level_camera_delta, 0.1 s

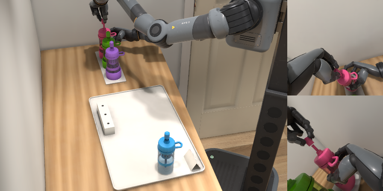R -184 1094 1731, -78 25 -58, -60 0 80, 50, tips 17 12 124, 26 78 125, 6 78 124, -14 43 57. L -189 968 1727, 11 99 6, 49 0 -87, 10, tips 16 -32 123, 25 -59 124, 6 -58 124, -14 -43 56. Camera 1183, 0 64 77, 100 0 0

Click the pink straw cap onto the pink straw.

R500500500500500500485t502531494i501487498m499484495r500500500 L500505500500500500490t501490497i500503499m500506497r500500500
